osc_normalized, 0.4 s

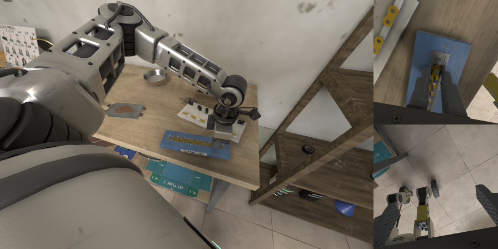R 373 -279 235, 0 0 -100, 0 -100 0, 110. L 376 133 43, 0 0 -100, -89 -46 0, 16. Base. Head 39 48. Camera 102 49 428, 53 42 -74, 62 -78 0

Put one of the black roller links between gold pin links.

[0.000, 0.000, 0.000, 0.000, 0.000, 0.000, -1.00, 0.101, 0.157, 0.096, -0.003, -0.002, -0.130, 0.57, 0.000, 0.000, 0.000, 0.000, 0.000]
